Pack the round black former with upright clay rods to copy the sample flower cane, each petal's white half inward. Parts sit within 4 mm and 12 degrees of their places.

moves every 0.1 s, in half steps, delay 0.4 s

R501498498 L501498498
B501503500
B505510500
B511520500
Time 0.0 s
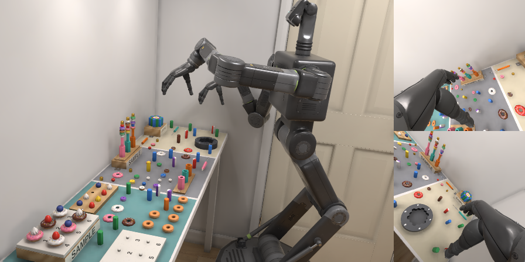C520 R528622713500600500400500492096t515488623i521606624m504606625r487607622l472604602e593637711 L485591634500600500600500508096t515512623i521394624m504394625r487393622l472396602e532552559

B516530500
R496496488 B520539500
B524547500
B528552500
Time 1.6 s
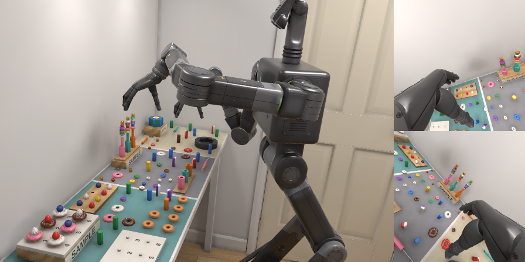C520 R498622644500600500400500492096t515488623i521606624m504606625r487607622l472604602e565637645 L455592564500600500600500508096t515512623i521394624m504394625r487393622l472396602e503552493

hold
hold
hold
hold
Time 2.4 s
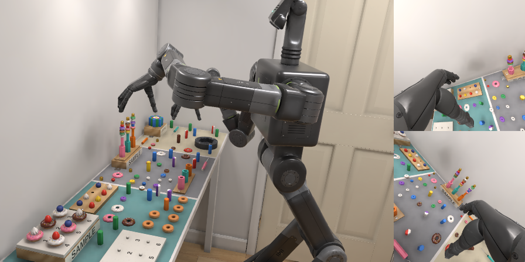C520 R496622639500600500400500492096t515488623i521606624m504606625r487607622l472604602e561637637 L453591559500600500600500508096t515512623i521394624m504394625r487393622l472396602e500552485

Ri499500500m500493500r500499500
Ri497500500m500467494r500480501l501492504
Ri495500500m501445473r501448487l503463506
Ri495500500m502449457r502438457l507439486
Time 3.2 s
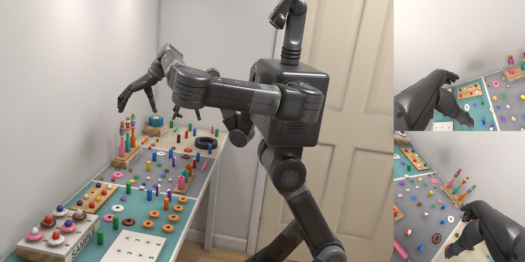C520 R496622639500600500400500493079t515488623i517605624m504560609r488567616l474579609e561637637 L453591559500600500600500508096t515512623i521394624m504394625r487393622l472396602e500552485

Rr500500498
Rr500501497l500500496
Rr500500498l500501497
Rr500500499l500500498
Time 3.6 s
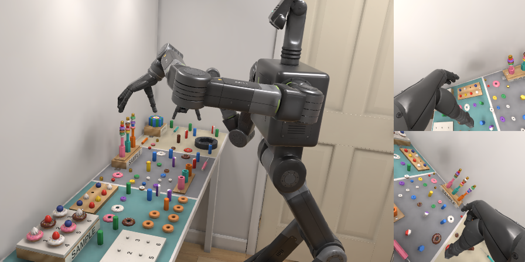C520 R496622639500600500400500493071t515488623i515605624m506543578r490539569l479539564e561637637 L453591559500600500600500508096t515512623i521394624m504394625r487393622l472396602e500552485

Rl500500499
hold
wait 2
Rl501500500
hold
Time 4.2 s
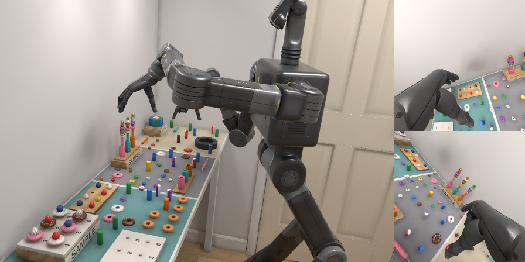C520 R496622639500600500400500493072t515488623i515605624m506543575r490540566l478539559e561637637 L453591559500600500600500508096t515512623i521394624m504394625r487393622l472396602e500552485

R500502496500498500500t500505502i500489502 L506498490
R499510490500496500500t500511502i500483502e516500505 L512498477
R495524481500490500500t500511501i500484501e535498512 L525498452
R489540472502484501500t500512500i500489500e554494524 L541498422
R484554462502478501500t500510500i500489500e555496517 L557498392
R481564451499474502500t500511500i500489500e542502497 L570498367
R480568445499470502500t500511500i500489500e528508482 L579498353
R478568444500468500500t500510500i500488500 L581500350
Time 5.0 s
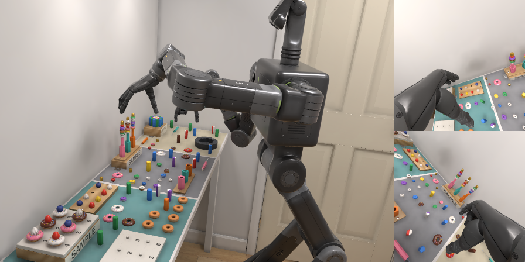C520 R495625637501600500401501489054t515497625i515590626m506543575r490540566l479539560e565637638 L456591555500600500600500508096t515512623i521394624m504394625r487393622l472396602e501552479

R478568449500470500500t500510500i500489500 L582500348
R481564458499474502500t500509500i500494500 L582498348e637508366
R487548468499482502500t500510500i500496500 L581498350
R492532479499488502500t500502499i500494499 L581498350
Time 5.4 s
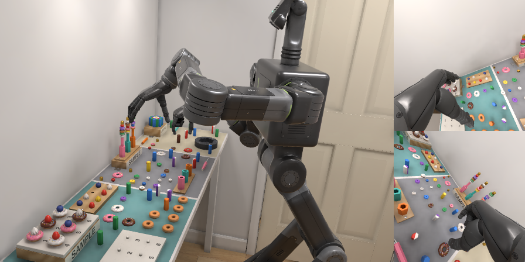C520 R491640627500600500405500468032t515512625i515575626m506543575r490540566l479539560e574637638 L471591525499600500600501508096t515512623i521394624m504394625r487393622l472396602e516555446

R497518489t501515496i502482494m500500498r500501498l500501498 L582500351
R499506497500498500500t500504500i499500500m500501500r500500499l500501500 L581498353
Rt500510498i501494498m500500499r500500499l500500499 L579498353
Rt502519494i503485494m500500497r500500497l500500498 L577498352e711514508
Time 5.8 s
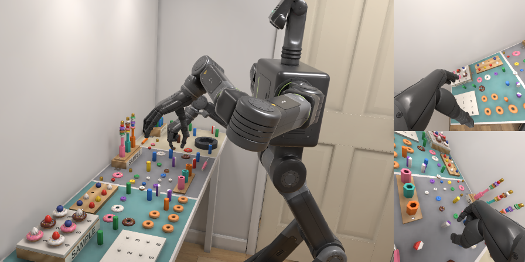C520 R487651619501600500411500453018t515522625i515567626m506543575r490540566l479539560e575638636 L486591497499600500600501508096t515512623i521394624m504394625r487393622l472396602e538556426

Rt500499501i500503501m500500501r500500501l500499501 L571502363
Rt499492503i498513504m500500501 L562510381
Ri497514504m500500502l500500502 L546516411
L530520441
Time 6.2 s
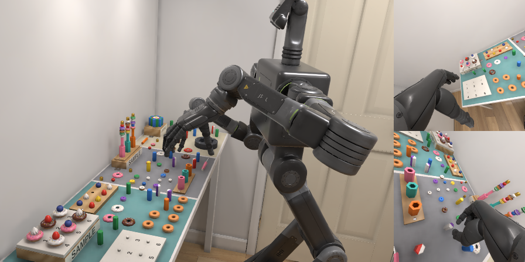C520 R487653617500600500413500451006t516531623i516559624m506544574r490540565l479540559e575638635 L503591466500600500600500507096t515512623i521394624m504394625r487393622l472396602e583559414

L513516471
L503508488
hold
hold
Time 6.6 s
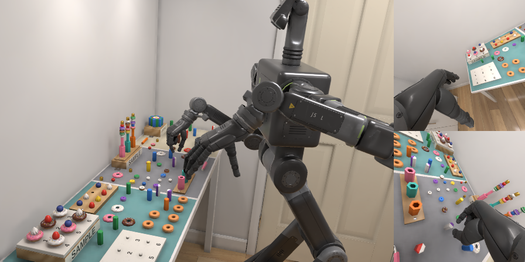C520 R487653617500600500413500451008t515530624i516563626m506543574r490540566l479539560e575638635 L517593441500600501600500508096t515512623i521394624m504394625r487393622l472396602e614562421

hold
hold
L498498503
R496500502 L495496504
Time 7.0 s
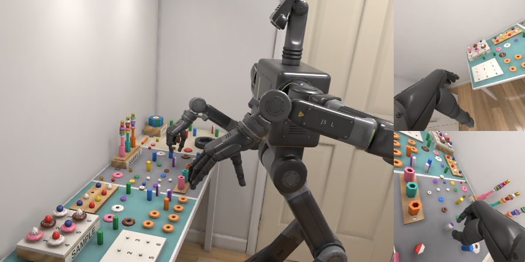C520 R487653617500600500413500451010t515529625i515565626m506543574r490540566l478539560e575638635 L519596436500600500600500508096t515512623i521394624m504394625r487393622l472396602e618562423

hold
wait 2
R496500500500508500500t500499500i500502500
R495500497500516500500t500497500i500503500
R495506492500526500500
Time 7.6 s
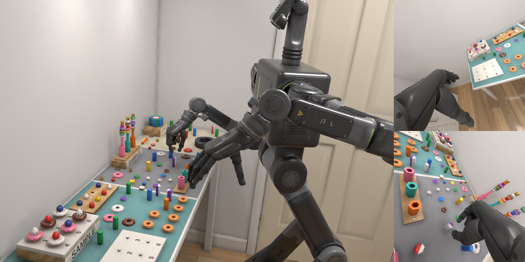C520 R487653617500600500413500451010t515529625i515565626m506543574r490540566l478539560e575638635 L518595437500600500600500508096t515512623i521394624m504394625r487393622l472396602e617562423

R494516491500530500500
R494534494500522500500
R497546498
R499542502e520504482
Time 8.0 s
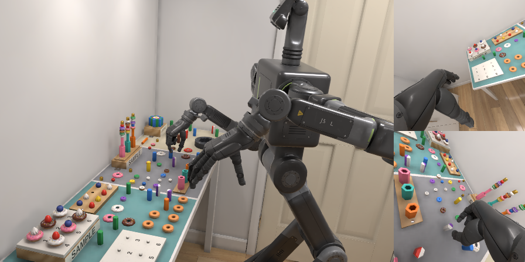C520 R486653617500600500409500458013t515527625i515567626m506543574r490540566l478539560e575639634 L518595437500600500600500508096t515512623i521394624m504394625r487393622l472396602e617562423

R499530502e513502487
R496516502
hold
hold
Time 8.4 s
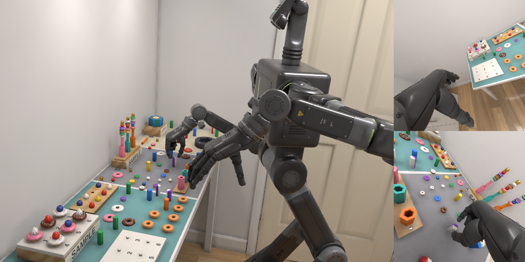C520 R486661616500600500405500470015t515526625i515567626m506543574r490540566l478539560e579640627 L519595437500600500600500508096t515512623i521394624m504394625r487393622l472396602e617562423

hold
Rt500507500i500494500
R499500502500502500500
Rt500506500i500494500
R499500502500500500500t500506500i500493500
Rt500505500i501493500
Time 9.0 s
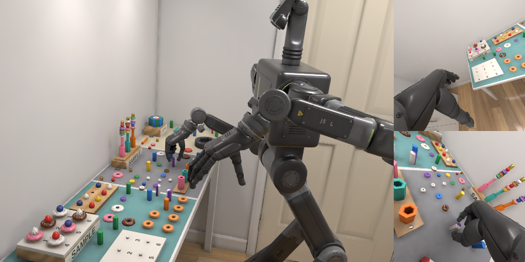C520 R486663616500600500405500469015t515526625i515567626m506543574r490540566l478539560e580641626 L518595437500600500600500508096t515512623i521394624m504394625r487393622l472396602e617562423

Rt501503499i501496499
Rt501508497i501493497m500500498r500500498l501500498
Rt501510496i501491496m500500497r500500497
R497498501m500500497r500500497l501500497
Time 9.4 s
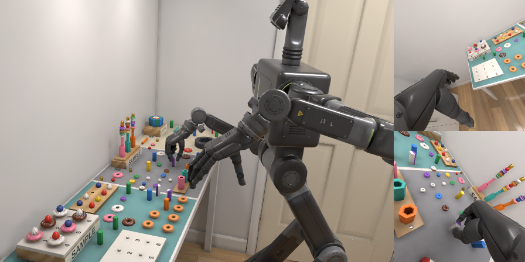C520 R486663616500600500405500470005t515532625i515561626m506543574r490540566l478539560e580641626 L518595437500600500600500508096t515512623i521394624m504394625r487393622l472396602e617562423

R497496501t501511497i502490497m500500497r500500497
R497492501m500500497r500500497l501500497
R499488502m500500497r500500497
R499480502
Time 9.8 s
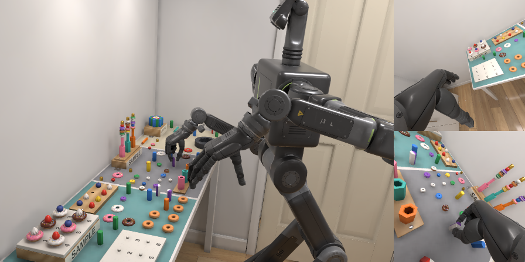C520 R486663616500600500405500470004t515533625i516560626m506544573r490540565l479539558e580641626 L518595437500600500600500508096t515512623i521394624m504394625r487393622l472396602e617562423

R497472501i501489497m500500497r500500497l500500498
R498460503
R502448508500502500500
R509440524500510500500t501510497m500500497r500501498l500501498
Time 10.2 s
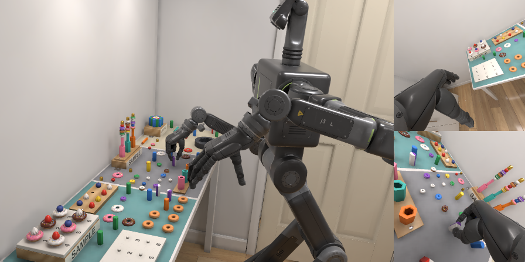C520 R486662616500600500405500470003t515534624i516560626m506544569r490540561l479539555e580641626 L518595437500600500600500508096t515512623i521394624m504394625r487393622l472396602e617562423

R519434545500518500500
R533446572498528499500
R545468598499540497500m500501498r499501499l500501499e532496508 L498498503
R554488618499548497500e548496499
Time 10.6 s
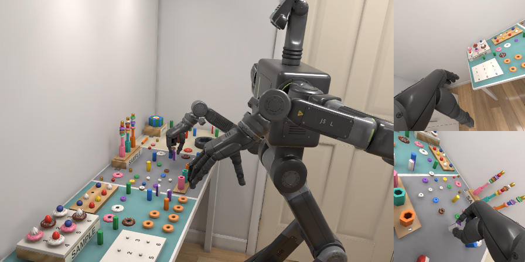C520 R486654616500600500404500470003t515533624i516559626m506544566r491540558l479539553e577640628 L518595437500600500600500508096t515512623i521394624m504394625r487393622l472396602e617562423

R558498627500550500500e551494496
R560500631500552500500r500502499l500501500
R560502631501554498500
R560502631501554498500
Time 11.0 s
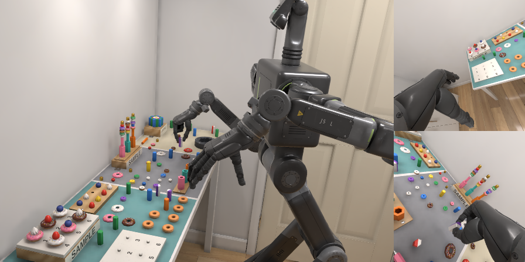C520 R493643630500600500400499490004t515533624i516559626m506544564r490541557l479541551e579639631 L518595437500600500600500508096t515512623i521394624m504394625r487393622l472396602e617562423

R558502630501552498500
R554508622501550498500
R547520607501544498500
R537528581501532498500
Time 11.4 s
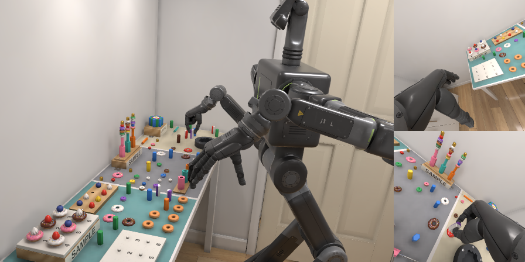C520 R506642657499600499404500528004t515533624i516559626m506545563r490543556l478542551e589638631 L519595437500600500600500508096t515512623i521394624m504394625r487393622l472396602e617562423

R523528554503520499500
R510520530503512499500
hold
R499502502
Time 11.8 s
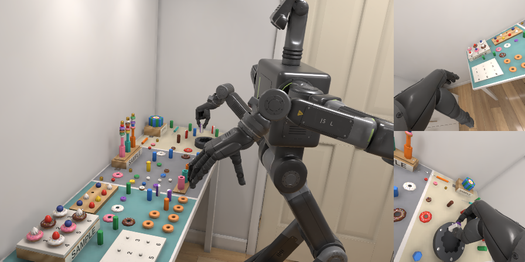C520 R517644681500600499419500559004t515533624i516559626m506545563r490543556l478542551e591637632 L518595437500600500600500508096t515512623i521394624m504394625r487393622l472396602e617562423

hold
hold
R497506501502500504500
R498514499506498506500
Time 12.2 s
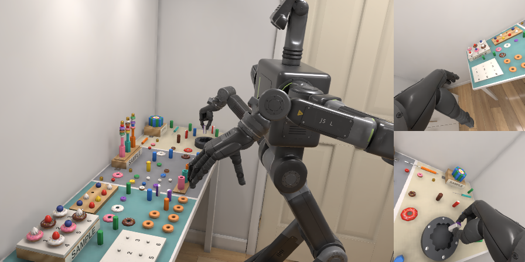C520 R521648689500600500426500567004t515533624i516559626m506545563r490543556l478542551e592637631 L518595437500600500600500508096t515512623i521394624m504394625r487393622l472396602e617562423

R500518500504498505500
R500518500
R497522501
R497526501
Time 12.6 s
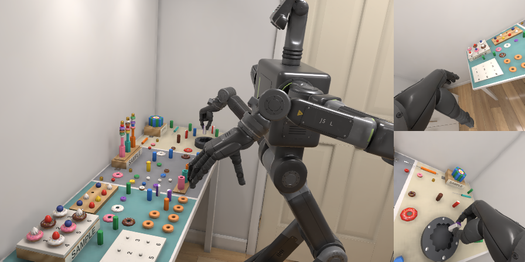C520 R521649689498600501426498567004t515533624i516559626m506545563r490543556l478542551e592637630 L518595437500600500600500508096t515512623i521394624m504394625r487393622l472396602e617562423

R497528501
R497528501
R497526501
R499522502
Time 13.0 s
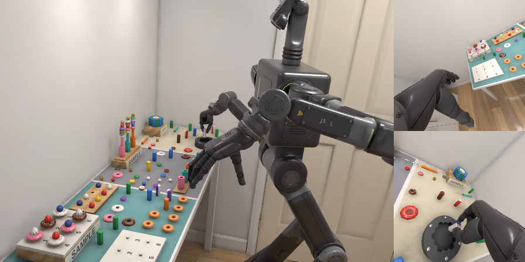C520 R521653689497600503425496566004t515533624i516559626m506545563r490543556l478542551e594638627 L519595437500600500600500508096t515512623i521394624m504394625r487393622l472396602e617562423

R499520502
R497516501
R497510501
R497506501
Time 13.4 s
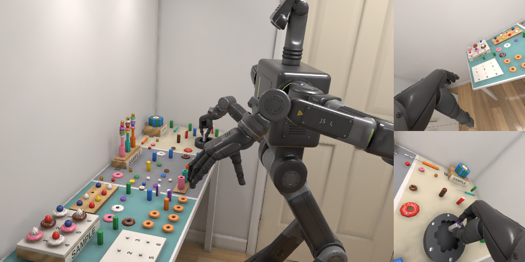C520 R521659689496600503425496566004t515533624i516559626m506545563r490543556l478542551e595638624 L518595437500600500600500508096t515512623i521394624m504394625r487393622l472396602e617562423

hold
hold
Rt500507498i501492497
R499502502t500502499i500497499
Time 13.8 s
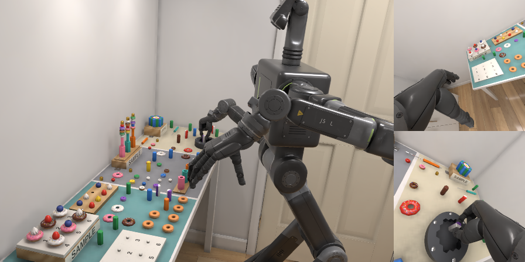C520 R521662689496600503425496566004t515533624i516559626m506545563r490543556l478542551e595638623 L518595437500600500600500508096t515512623i521394624m504394625r487393622l472396602e617562423

Rt500499500i500501500
Rt500499500i500502500
Rt500499500i500502500
Rt500498500i499502500
Rt500495500i499505500m500500502r500499501l500499501
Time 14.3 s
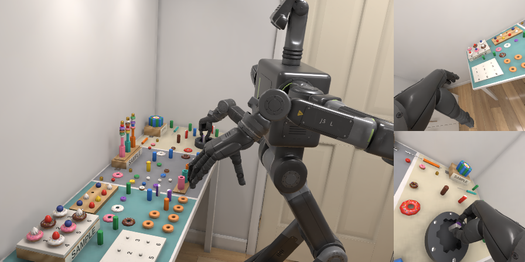C520 R521662689496600503425496566005t515532624i516560626m506545563r490543556l478542551e595638623 L518595437500600500600500508096t515512623i521394624m504394625r487393622l472396602e617562423

Rt500497500r500499502
Rt500499500i500502500m500499507r500498506l501498505
Rm500497506r500499504l500499503
R497496501m500499507r500497504l501499506e497502493
R497486501i500499499m500500505r500498503
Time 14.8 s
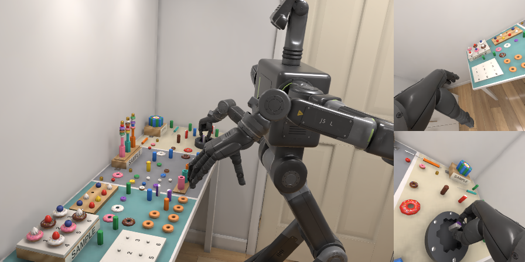C520 R521662689497600503425496566011t515528625i515564626m506545564r490542556l478541551e595638622 L518595437500600500600500508096t515512623i521394624m504394625r487393622l472396602e617562423

R497474501r500499503l501499504
R497454498
R492440490500496500500m500500501r500501502
R479448473500490500500e511488535
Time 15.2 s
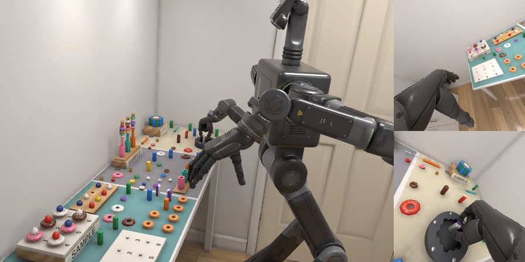C520 R521662689496600503425496566011t515528625i515566626m507543571r490540562l478540557e595639622 L518595437500600500600500508096t515512623i521394624m504394625r487393622l472396602e617562423

R463466454501484498500e515488533
R446486427499476497500r500501501
R432496409499470497500
R423498396499466497500
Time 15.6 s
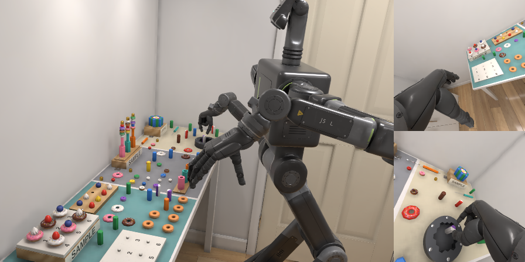C520 R520652687496600503424495565011t515528625i515565625m507543574r490540565l479539559e594638625 L518595437500600500600500508096t515512623i521394624m504394625r487393622l472396602e617562423

R420498390498462499500
R419500387498462499500
R419500387498462499500
R418500389498462499500
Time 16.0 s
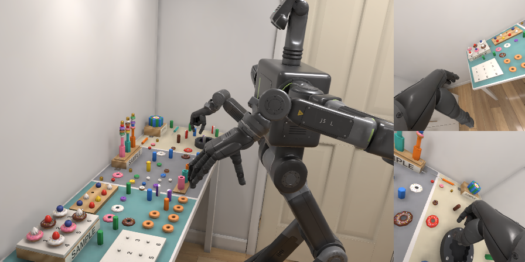C520 R509649671498600503414497550011t515528625i515565625m507543574r490540566l479539560e593637629 L519595437500600500600500508096t515512623i521394624m504394625r487393622l472396602e617562423

R417500390498462499500
R418500389498462499500
R418500389498462499500e420504481
R420500390498464499500
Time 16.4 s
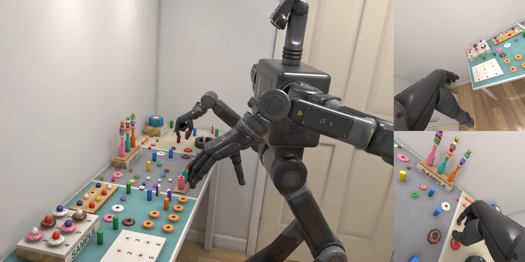C520 R492649647498600502403498525011t515528625i515565625m507543574r490541566l479539560e584639629 L518595437500600500600500508096t515512623i521394624m504394625r487393622l472396602e617562423

R422502393498464499500
R431506406498468499500
R444514423497474501500e446490488
R462518448497482501500e469492497
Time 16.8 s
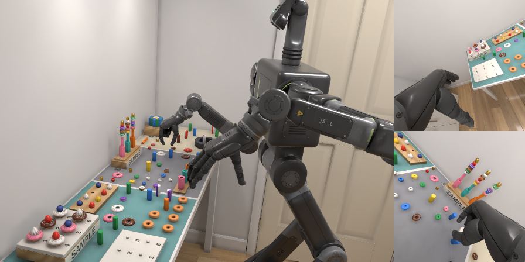C520 R475649623499600501400499497011t515528625i515565625m507543574r490541566l479539560e568640628 L518595437500600500600500508096t515512623i521394624m504394625r487393622l472396602e617562423

R476520471497490501500
R487512487497496501500
hold
R499500502
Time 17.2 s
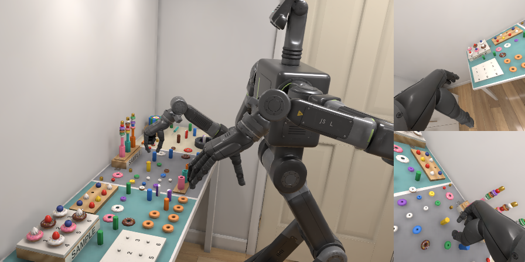C520 R462651604500600501403500476011t515528625i515565625m507543574r490541566l479539560e553639624 L518595437500600500600500508096t515512623i521394624m504394625r487393622l472396602e618562423

R501500503500500500500
R499500502t500497500i500503500
R497500501
R495502497
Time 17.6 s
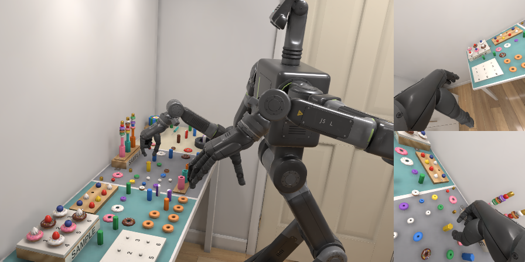C520 R460653602500600500404500473011t515528625i515565625m507543574r490541566l479539560e550639623 L518595437500600500600500508096t515512623i521394624m504394625r487393622l472396602e618562423

R496510495
R496522495
R497536498
R498542499e514502508
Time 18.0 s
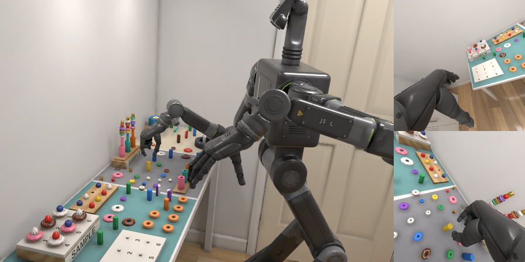C520 R460653601500600500404500473014t515526625i515567625m507543574r490541566l479539560e550639623 L518595437500600500600500508096t515512623i521394624m504394625r487393622l472396602e618562423

R499536502e510500514
R498524503
R499512502
hold
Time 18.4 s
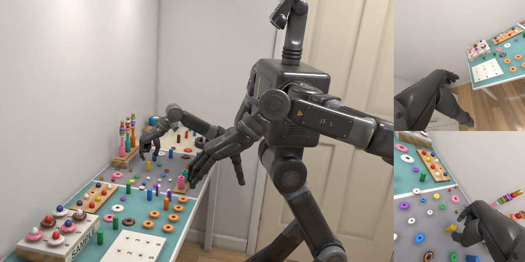C520 R459658600500600500404500473015t515525625i515568625m507543574r490541566l479539560e552639622 L518595437500600500600500508096t515512623i521394624m504394625r487393622l472396602e618562423

hold
hold
Rt501504500i500498500
Rt501506500i500496500
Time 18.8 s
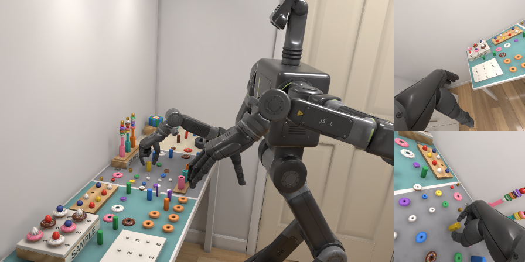C520 R459663600500600500404500473015t515525625i515568625m507543574r490541566l479539560e554639624 L518595437500600500600500508096t515512623i521394624m504394625r487393622l472396602e618562423

Rt500506500
Rt500505500i500496500
Rt500505500i500496500
Rt500505500i500496500
Rt499505500i500496500
Rt500504499i500497499
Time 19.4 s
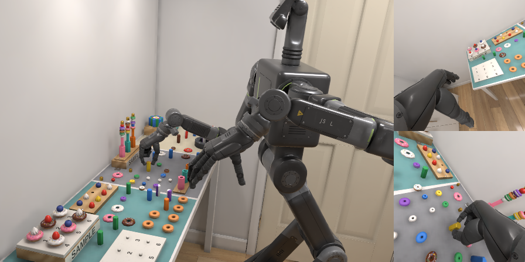C520 R459663600500600500404500473009t515530625i515565625m507543574r490541566l479539560e554639624 L518595437500600500600500508096t515512623i521394624m504394625r487393622l472396602e618562423

Rt501507497i501492497m500500497r500500497l500500498
Rt501508497l501500497
Rt501510497i501491498m500500497
R497498501m500500497r500500497l501500497
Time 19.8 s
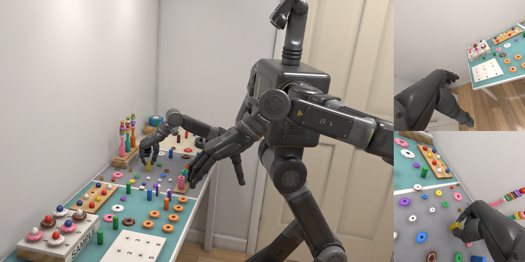C520 R459663600500600500404500473004t515534625i515562626m507543574r490541566l479539560e554639624 L518595437500600500600500508096t515512623i521394624m504394625r487393622l472396602e618562423

R497494501m500500497
R499490502i502490497m500500497r499500497l500500498
R499486502t501509497m500500497r499500497l500500498
R498476503
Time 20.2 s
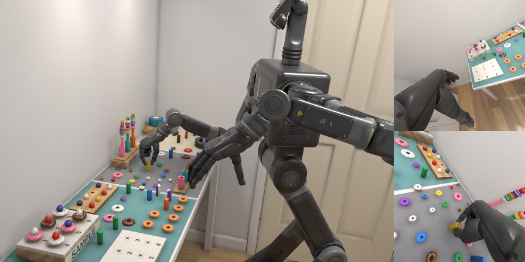C520 R459663600500600500404500473002t515535624i515561625m507543571r491540563l480539557e554639624 L518595437500600500600500508096t515512623i521394624m504394625r487393622l472396602e618562423

R498466503i501491497m500500497r500501497l500501498
R501456506
R505446510
R516438527m500501498r500501499l500501499
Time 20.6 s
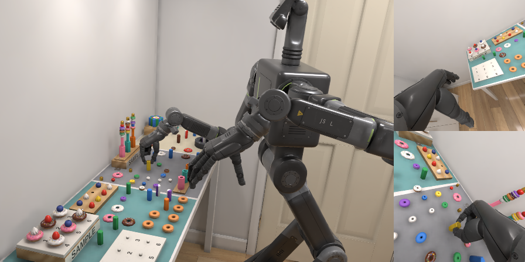C520 R459661600500600500404500473002t515535624i516561626m507544567r490540560l479539554e553639624 L518595437500600500600500508096t515512623i521394624m504394625r487393622l472396602e618562423

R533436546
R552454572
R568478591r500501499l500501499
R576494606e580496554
